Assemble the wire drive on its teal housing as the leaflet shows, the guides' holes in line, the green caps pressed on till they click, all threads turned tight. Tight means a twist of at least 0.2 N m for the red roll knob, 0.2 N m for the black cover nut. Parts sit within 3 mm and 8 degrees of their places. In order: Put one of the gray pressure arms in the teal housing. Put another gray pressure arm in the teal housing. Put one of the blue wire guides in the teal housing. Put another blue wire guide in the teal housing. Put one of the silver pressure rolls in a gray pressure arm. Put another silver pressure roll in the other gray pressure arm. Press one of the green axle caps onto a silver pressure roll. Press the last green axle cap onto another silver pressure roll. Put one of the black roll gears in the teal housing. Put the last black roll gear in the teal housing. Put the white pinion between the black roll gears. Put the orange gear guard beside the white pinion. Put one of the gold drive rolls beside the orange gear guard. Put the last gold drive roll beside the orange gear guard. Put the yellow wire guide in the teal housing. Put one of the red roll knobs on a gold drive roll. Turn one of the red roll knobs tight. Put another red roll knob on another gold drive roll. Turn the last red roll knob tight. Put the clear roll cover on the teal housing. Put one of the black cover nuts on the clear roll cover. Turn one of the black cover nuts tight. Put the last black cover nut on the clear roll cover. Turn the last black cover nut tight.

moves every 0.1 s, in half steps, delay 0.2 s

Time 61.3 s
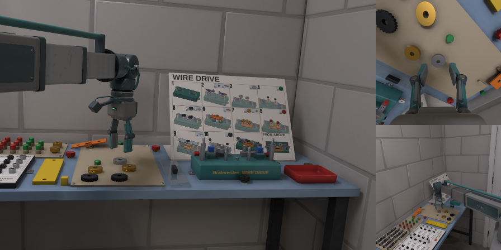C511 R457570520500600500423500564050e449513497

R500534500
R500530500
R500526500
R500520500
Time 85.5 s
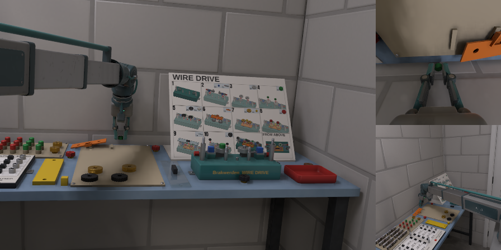C511 R448573577494594534402500482017e446520534

R510410434
R529442407
R562476399
R590492408
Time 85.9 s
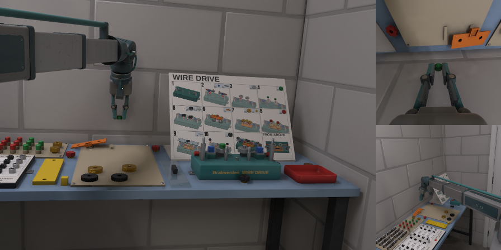C511 R449554567494594534402500482017e446501524

R611500424
R621502437
R625502444
R628502449
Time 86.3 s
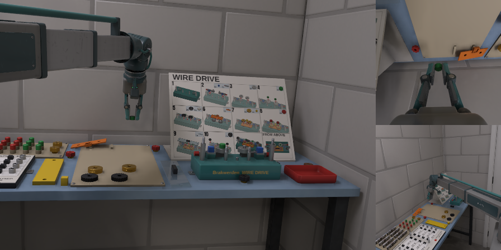C511 R463553554494594534402500482017e456500512

R629502451
R630502453
R630502453
R630500453
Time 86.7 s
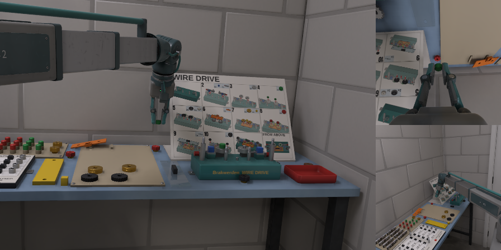C511 R485553545494594534402500482017e475501504

R630502453
R630502453
R630502453
R628502454
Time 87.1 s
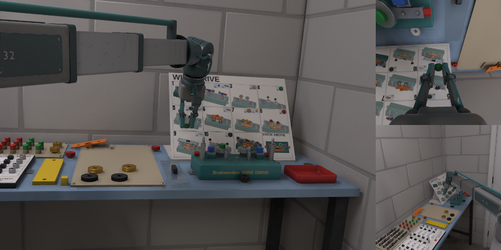C511 R510553536494594534402500482017e499501496

R628502454
R628506454
R620510456
R607518461
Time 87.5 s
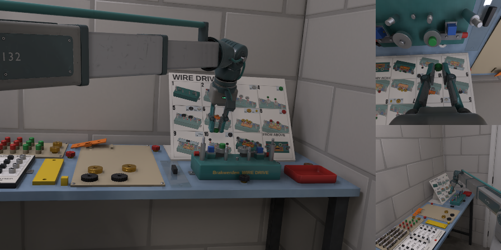C511 R529554529494594534402500482017e514501491

R576524472
R546528483
R521522492
R506514499
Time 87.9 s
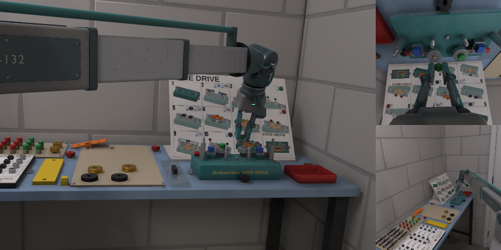C511 R546557523494594534402500482017e531503486

hold
R500502500
hold
hold
